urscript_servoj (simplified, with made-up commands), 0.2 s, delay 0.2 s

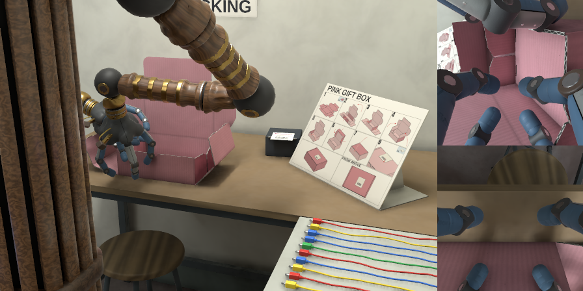R joints 26 52 -107 119 34 -97 50, 469 60 64, 26 0 -97, 68 71 18, 91, tips 0 -55 179, 55 0 179, -1 56 179, -54 0 179. L joints 69 47 -100 92 113 -60 -40, 609 97 118, 1 -92 -40, -69 28 -67, 38, tips 0 27 178, 30 0 179, 0 -30 179, -34 -3 180. Torso joints 431. Base. Camera -822 -729 626, 89 34 -32, 35 -94 -1
right: servoj([0.4478, 0.9132, -1.8603, 2.0703, 0.6010, -1.6940, 0.8652])
right: rq_move(136)
right: set_thumb([0.000, -0.055, 0.179])
right: set_index([0.055, 0.000, 0.179])
right: set_middle([-0.001, 0.056, 0.179])
right: set_ring([-0.054, 0.000, 0.179])
left: servoj([1.2060, 0.8272, -1.7441, 1.6122, 1.9732, -1.0488, -0.6977])
left: rq_move(206)
left: set_thumb([0.000, 0.027, 0.178])
left: set_index([0.030, 0.000, 0.179])
left: set_middle([0.000, -0.030, 0.179])
left: set_ring([-0.034, -0.003, 0.180])
set_torso([0.431])
set_base([0.000, 0.000, 0.0000])

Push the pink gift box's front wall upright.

right: servoj([0.6228, 0.9180, -1.9514, 2.2120, 0.6245, -1.6541, 0.9512])
right: rq_move(166)
right: set_thumb([0.000, -0.044, 0.179])
right: set_index([0.044, 0.000, 0.179])
right: set_middle([0.000, 0.044, 0.179])
right: set_ring([-0.043, 0.000, 0.179])
left: servoj([1.1953, 0.8079, -1.7368, 1.5761, 1.9956, -1.0697, -0.7261])
left: rq_move(198)
left: set_thumb([0.000, 0.033, 0.179])
left: set_middle([0.000, -0.029, 0.179])
left: set_ring([-0.040, 0.009, 0.182])
set_base([0.000, 0.000, -0.0001])
